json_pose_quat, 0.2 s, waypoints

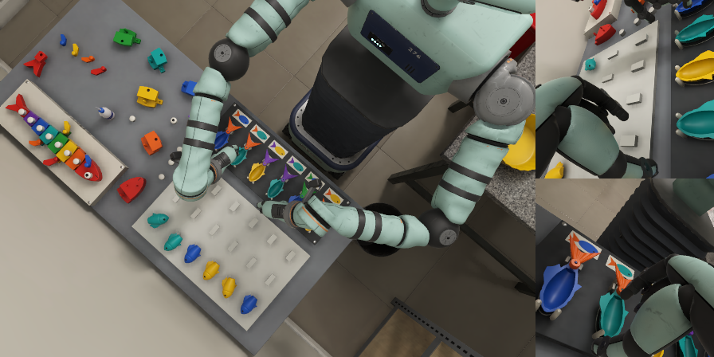R 535 -159 870, -3 -11 -99, -98 21 1, 31, tips 13 9 104, 13 69 105, 5 36 63. L 554 31 890, -1 0 -100, -63 78 0, 32, tips 13 -9 104, 13 -70 105, 5 -37 62. Base. Camera 569 23 1838, -7 -6 -100, -67 74 0
{"right": {"position": [0.535, -0.159, 0.870], "rotation": [0.046, 0.626, -0.778, 0.031], "gripper": 0.031, "thumb": [0.013, 0.009, 0.104], "index": [0.013, 0.069, 0.105], "middle": [0.005, 0.036, 0.063]}, "left": {"position": [0.554, 0.031, 0.890], "rotation": [0.004, 0.332, -0.943, 0.000], "gripper": 0.032, "thumb": [0.013, -0.009, 0.104], "index": [0.013, -0.070, 0.105], "middle": [0.005, -0.037, 0.062]}, "base": [0.000, 0.000, 0.000]}

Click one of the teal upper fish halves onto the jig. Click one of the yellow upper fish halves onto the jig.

{"right": {"position": [0.537, -0.160, 0.868], "rotation": [0.049, 0.639, -0.766, 0.044]}, "left": {"position": [0.557, 0.032, 0.889], "rotation": [0.001, 0.314, -0.949, 0.000], "thumb": [0.013, -0.008, 0.104]}}
